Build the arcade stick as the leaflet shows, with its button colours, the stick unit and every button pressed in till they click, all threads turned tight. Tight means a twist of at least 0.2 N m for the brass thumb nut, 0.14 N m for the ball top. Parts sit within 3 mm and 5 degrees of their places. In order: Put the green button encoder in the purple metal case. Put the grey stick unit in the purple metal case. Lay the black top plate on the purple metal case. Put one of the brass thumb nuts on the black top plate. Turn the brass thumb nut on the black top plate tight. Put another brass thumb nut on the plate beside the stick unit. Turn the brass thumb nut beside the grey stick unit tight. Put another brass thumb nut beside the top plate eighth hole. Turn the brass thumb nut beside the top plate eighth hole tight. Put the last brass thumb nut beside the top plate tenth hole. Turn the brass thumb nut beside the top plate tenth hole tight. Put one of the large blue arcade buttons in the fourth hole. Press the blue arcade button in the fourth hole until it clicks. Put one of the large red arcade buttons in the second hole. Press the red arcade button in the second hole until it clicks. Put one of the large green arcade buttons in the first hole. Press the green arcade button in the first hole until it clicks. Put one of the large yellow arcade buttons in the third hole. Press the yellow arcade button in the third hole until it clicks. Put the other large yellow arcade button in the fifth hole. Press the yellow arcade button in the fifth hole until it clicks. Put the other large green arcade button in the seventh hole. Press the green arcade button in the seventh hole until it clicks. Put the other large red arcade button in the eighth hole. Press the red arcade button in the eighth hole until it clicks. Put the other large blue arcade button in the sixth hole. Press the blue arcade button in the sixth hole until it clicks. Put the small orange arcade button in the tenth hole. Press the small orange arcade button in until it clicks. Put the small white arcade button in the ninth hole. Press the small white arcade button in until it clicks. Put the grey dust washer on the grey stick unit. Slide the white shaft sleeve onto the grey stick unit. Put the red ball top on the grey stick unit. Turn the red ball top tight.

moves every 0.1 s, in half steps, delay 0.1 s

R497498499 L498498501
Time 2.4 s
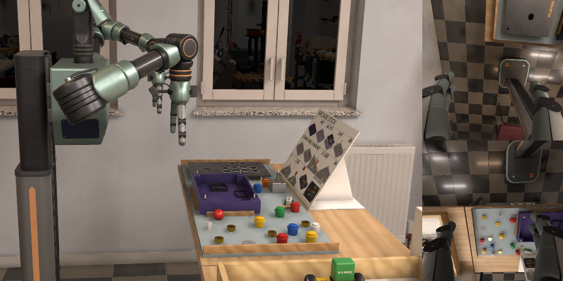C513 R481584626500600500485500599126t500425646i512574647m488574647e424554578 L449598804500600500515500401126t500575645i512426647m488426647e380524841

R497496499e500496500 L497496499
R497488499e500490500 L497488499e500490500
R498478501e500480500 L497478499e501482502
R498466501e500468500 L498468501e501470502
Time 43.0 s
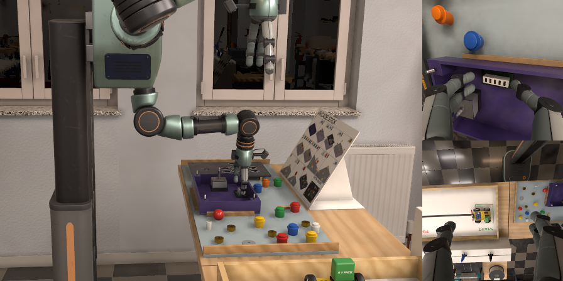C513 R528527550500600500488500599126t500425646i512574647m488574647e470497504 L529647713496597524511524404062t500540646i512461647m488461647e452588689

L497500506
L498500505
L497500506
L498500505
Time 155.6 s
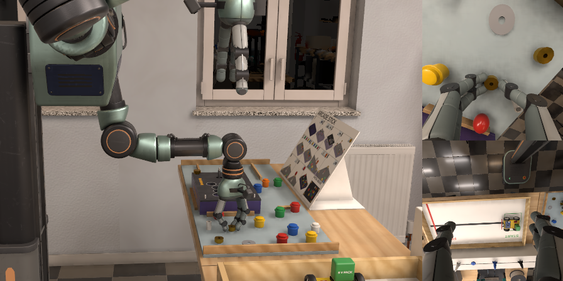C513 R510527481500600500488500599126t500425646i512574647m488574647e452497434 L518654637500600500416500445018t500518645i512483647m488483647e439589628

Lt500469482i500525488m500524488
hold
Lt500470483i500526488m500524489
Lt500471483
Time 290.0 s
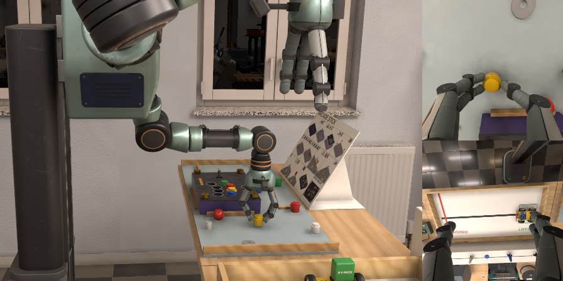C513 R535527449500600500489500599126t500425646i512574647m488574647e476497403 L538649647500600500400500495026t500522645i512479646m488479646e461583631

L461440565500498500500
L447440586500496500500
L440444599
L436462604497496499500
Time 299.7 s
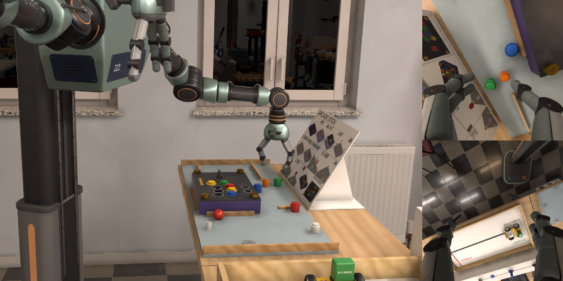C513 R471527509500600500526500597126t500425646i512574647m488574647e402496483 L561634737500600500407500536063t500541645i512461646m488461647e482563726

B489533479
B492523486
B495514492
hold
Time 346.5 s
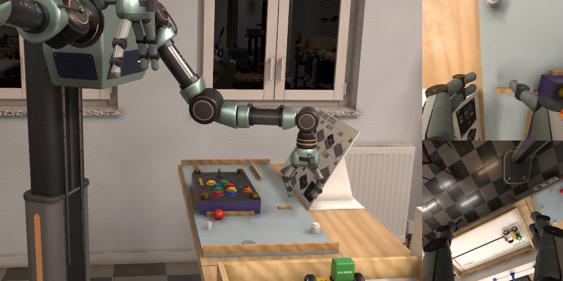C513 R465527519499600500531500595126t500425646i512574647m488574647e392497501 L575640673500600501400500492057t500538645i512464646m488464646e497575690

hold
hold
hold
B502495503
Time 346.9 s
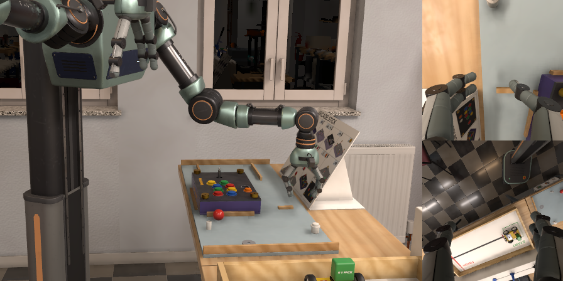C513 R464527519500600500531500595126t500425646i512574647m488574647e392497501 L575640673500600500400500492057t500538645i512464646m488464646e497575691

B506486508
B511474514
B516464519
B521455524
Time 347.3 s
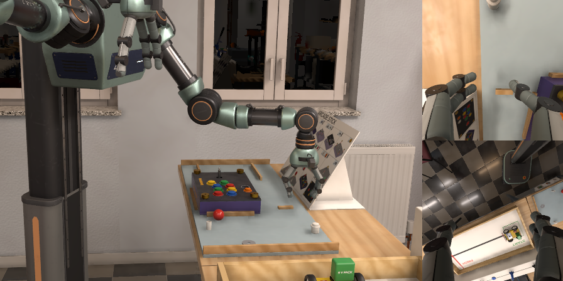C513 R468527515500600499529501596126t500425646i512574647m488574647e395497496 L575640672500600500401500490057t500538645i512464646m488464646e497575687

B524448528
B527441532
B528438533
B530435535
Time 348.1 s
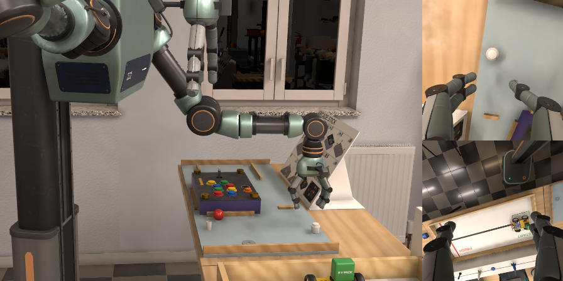C513 R499528472500600500511500599126t500425646i512574647m488574647e429497444 L576639646500600501404500472057t500538645i512464646m488464646e496575650

B521453525
B517462521
B513472516
B508482510
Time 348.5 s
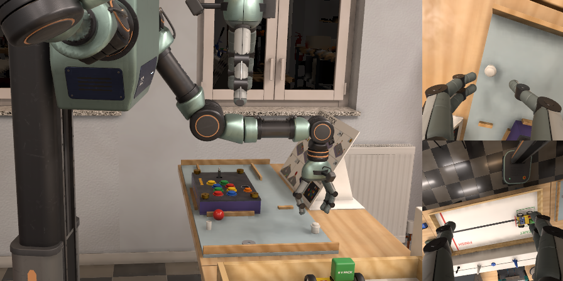C513 R513528458499600500505500600126t500425646i512574647m488574647e446496424 L578640637500600501406500466057t500538645i512464646m488464646e498576635

hold
hold
hold
hold
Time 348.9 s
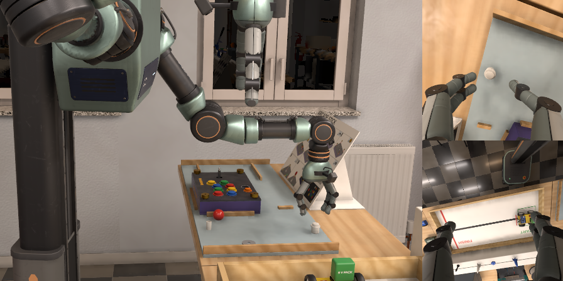C513 R515527457500600500503500600126t500425646i512574647m488574647e451496420 L578640637500600501406500465057t500538645i512464646m488464646e498576631

hold
hold
L501498497
hold
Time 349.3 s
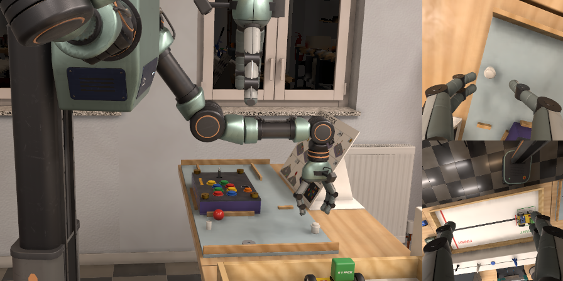C513 R515528457499600500503500600126t500425646i512574647m488574647e451497420 L578640636500600500406500465057t500538645i512464646m488464646e498575631

hold
hold
hold
L502502504500498500500
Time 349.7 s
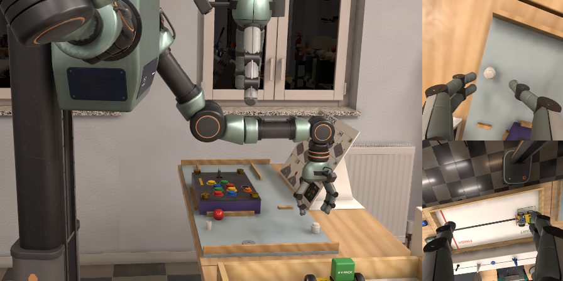C513 R515527457500600500503500600126t500425646i512574647m488574647e451497420 L578640636500600500406500465057t500538645i512464646m488464646e498576631

L505506504
hold
L499502503
hold
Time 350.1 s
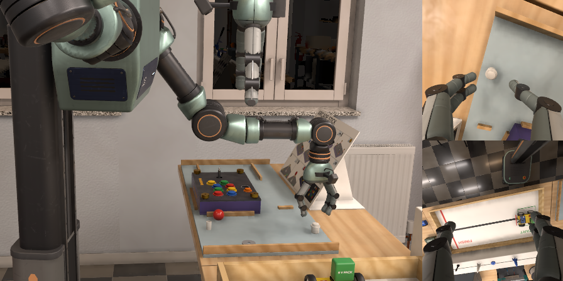C513 R515527457500600500503500600126t500425646i512574647m488574647e451497420 L579641637500600501407500464057t500538645i512464646m488464646e500575631

hold
hold
hold
hold
L500516500498500501500t500492500i500508500m500508500
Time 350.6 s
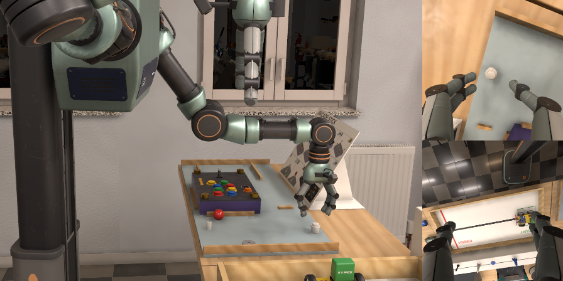C513 R515527457500600500503500600126t500425646i512574647m488574647e451497420 L579641637500600501407500464057t500538645i512464646m488464646e499575631

L500534500t500488500i500512500m500512500
L500546500t500488500i500512500
L498544501t500488500i500512500m500511500
L498532501t500488500i500512500m500511500
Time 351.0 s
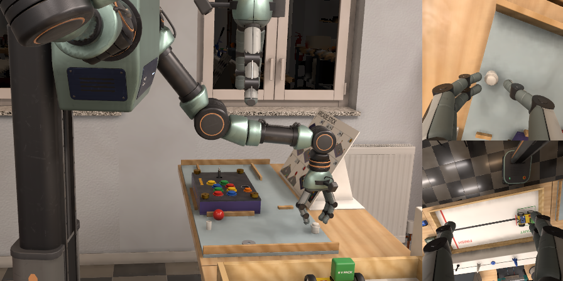C513 R515527457500600500503500600126t500425646i512574647m488574647e451497420 L579648637499600500407499464035t500526645i512475647m488474646e501574630

L497516499t500490500i500510500m500511500
Lt500497499i500503499m500502500
Lt500494497i500504498m500503498
Lt500490495i500507497m500506497
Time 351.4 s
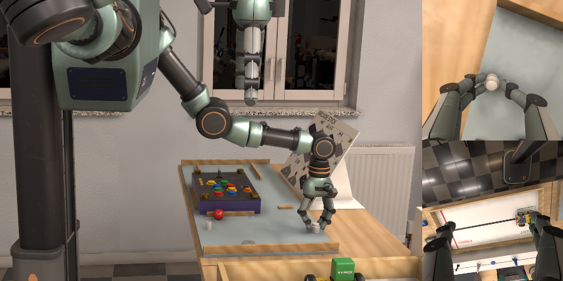C513 R515527457500600500503500600126t500425646i512574647m488574647e451497420 L579651637500600500407500464021t500520646i512482647m488481647e502573630

hold
Li500509497m500507498
Lt500491497
hold
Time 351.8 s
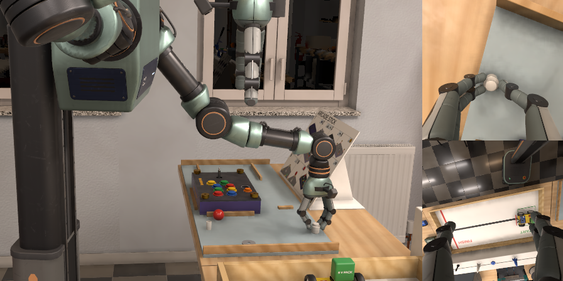C513 R515527457500600500503500600126t500425646i512574647m488574647e451497420 L579651636500600500407500464019t500518644i512482646m488481646e502573630

hold
hold
L491480509
L484462520
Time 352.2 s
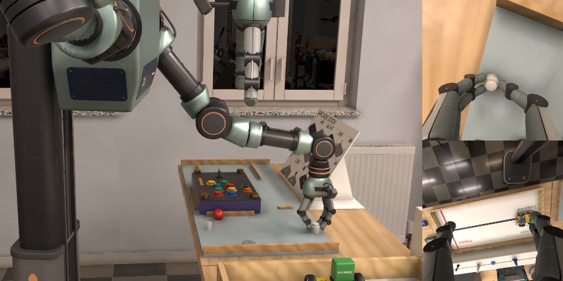C513 R515527457500600500503500600126t500425646i512574647m488574647e451497420 L579651636500600500407500464019t500518645i512482646m488482646e502573630

L467456543499504498500
L452462566499508498500
L437464585500510500500
L430464593500510500500
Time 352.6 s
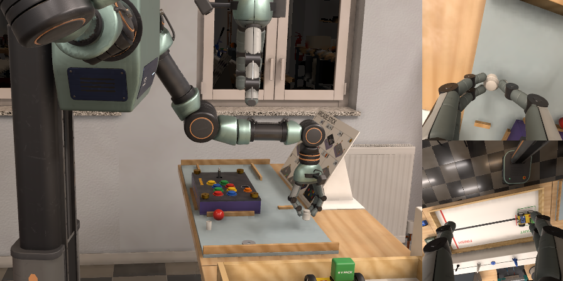C513 R515527457500600500503500600126t500425646i512574647m488574647e451497420 L572643646501600500406501467019t500518645i512482646m488482646e494577637

L426466598500510500500
L424466599498510501500
L426466598498510501500
L427468600500510500500
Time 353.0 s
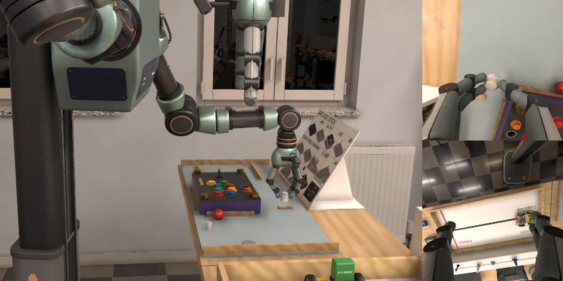C513 R515527457500600500503500600126t500425646i512574647m488574647e451497420 L557636665501600500403500474019t500518645i512482646m488482646e479576655

L425478601500512500500
L425490596498510501500
L429498591498510501500
L436500583500508500500
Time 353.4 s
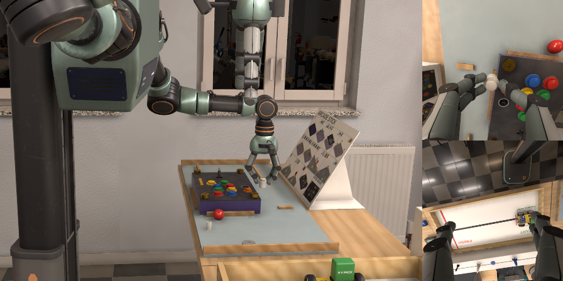C513 R515527457500600500503500600126t500425646i512574647m488574647e451497420 L542633685500600499402500481019t500518645i512482646m488482646e465565675

L446506571500508500500
L455510559500506500500
L470518537500504500500
L484522520
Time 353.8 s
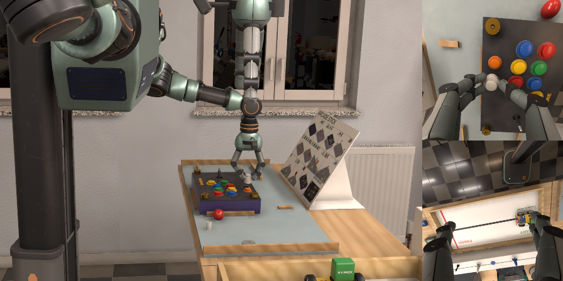C513 R515527457500600500503500600126t500425646i512574647m488574647e451497420 L532634699500600499401500486019t500518645i512482646m488482646e457554685

L492518507
hold
hold
hold
hold
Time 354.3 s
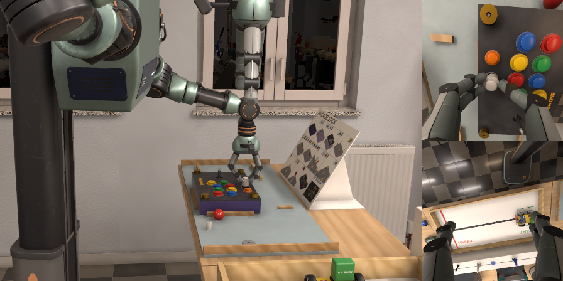C513 R515527457500600500503500600126t500425646i512574647m488574647e451496420 L531637701500600499401500487019t500518645i512482646m488482646e457555684

hold
L497498499500502500500
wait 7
L499498498
L502500499
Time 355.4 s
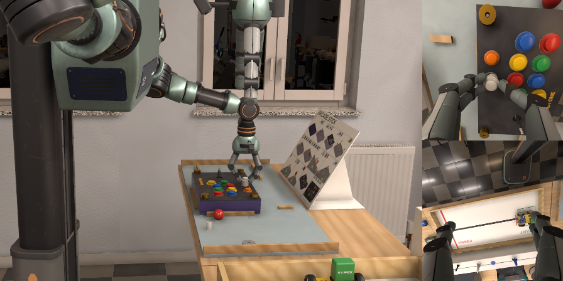C513 R515527457500600500503500600126t500425646i512574647m488574647e451497420 L531637701500600499401500488019t500518645i512482646m488482646e457555684

L501504502
L499506503
L499504503
L498502501
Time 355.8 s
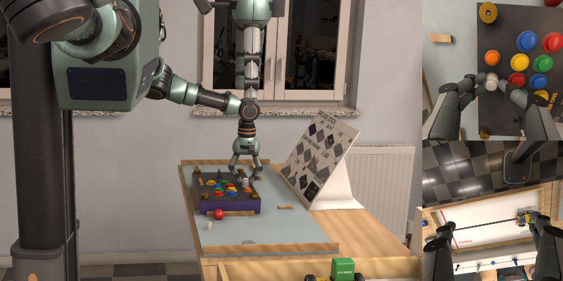C513 R515527457500600500503500600126t500425646i512574647m488574647e451497420 L531639701500600499401500488019t500518645i512482646m488482646e458556684

L497508499
L496516497
L499512498
hold
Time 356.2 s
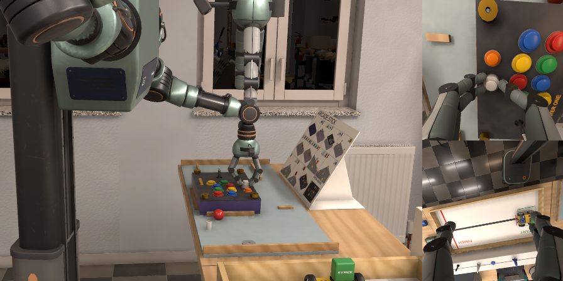C513 R515527457500600500503500600126t500425646i512574647m488574647e451497420 L531641701500600499401500488019t500518645i512482646m488482646e458557683

hold
hold
Lt500495499i500504499m500504499
L497496499t500501500i500501500m500501500
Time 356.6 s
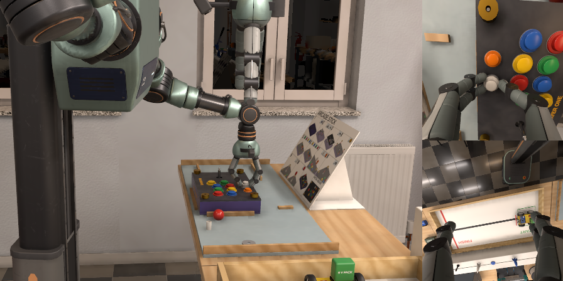C513 R515527457500600500503500600126t500425646i512574647m488574647e451497420 L532641701500600499401500488019t500518645i512482646m488482646e458558682

L497492499t500501500i500498500m500498500
L498488501t500502500i500497500m500497500
L501476502502500492500t500503500i500496500m500496500
L507466501503500485500t500508500i500492500m500492500
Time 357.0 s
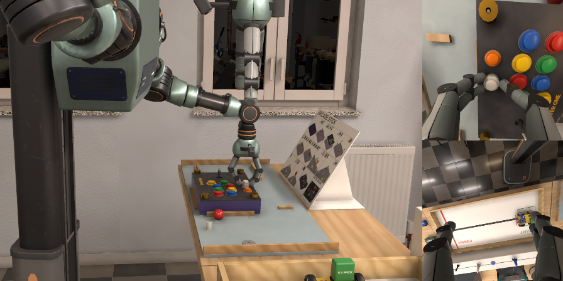C513 R515527457500600500503500600126t500425646i512574647m488574647e451497420 L532640701501600500401500488024t500521645i512480646m488479646e458557683

L524470503504500477500m500494500
L538484507503500476500
L531504506501498481500m500498500
L514518501t500501500
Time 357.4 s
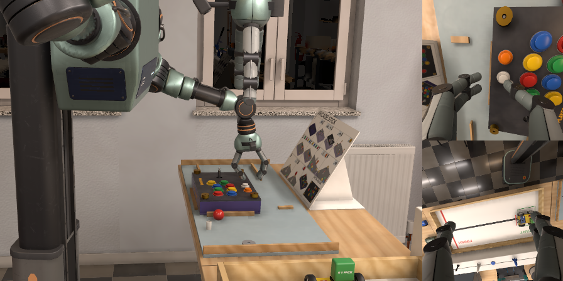C513 R515527457500600500503500600126t500425646i512574647m488574647e451497420 L537635702515599502402516488038t500528645i512473647m488473646e455551687

L502524499
L497520499
L496516500t500501501
Lt500503501
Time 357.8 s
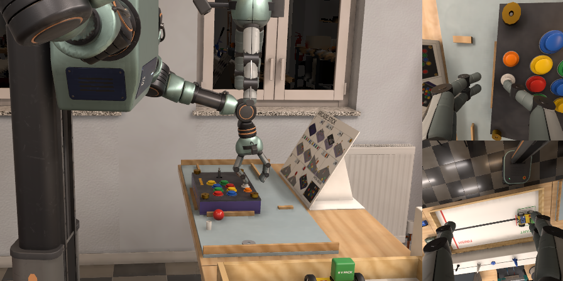C513 R515527456500600500503500600126t500425646i512574647m488574647e451496420 L538638702517599502402517487037t500527644i512472647m488473646e455554685

Lt500504502
L500514500t500505502
L500512500500500500500
L501498502499500507500t500506503
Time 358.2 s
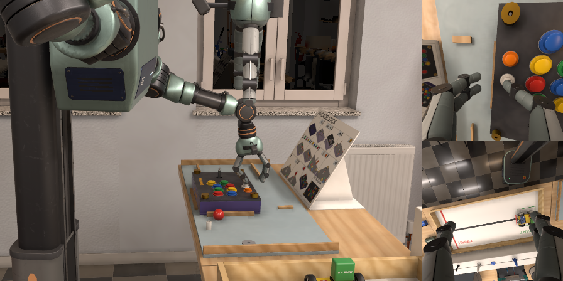C513 R515527456500600500503500600126t500425646i512574647m488574647e451496420 L538638702516599502402516487037t500526644i512472647m488473646e456555684

L501484502497500515500
L501470502496500523500t500506502
L500462500496500523500t500500499
L497470499499500514500t500498499
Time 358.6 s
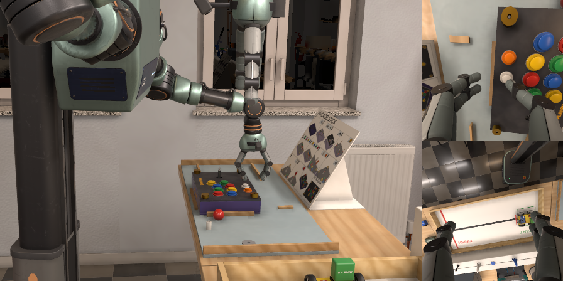C513 R515527457499600500503500600126t500425646i512574647m488574647e451496420 L539635702504600501401505488043t500532647i512472647m488472646e460556683

Lt500497499
hold
hold
Lm500499501
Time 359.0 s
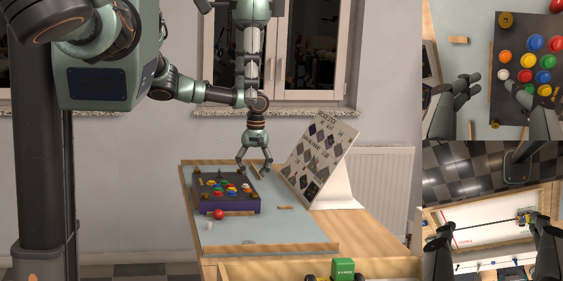C513 R515527457500600500503500600126t500425646i512574647m488574647e451497420 L538632702500600500401500487040t500530646i512472647m488472646e463556683

L500498500t500506502i500493502m500493502
Lt500521504i500478504m500478504
Lt500535502i500468502m500469502
Lt500539498i500462498m500462498
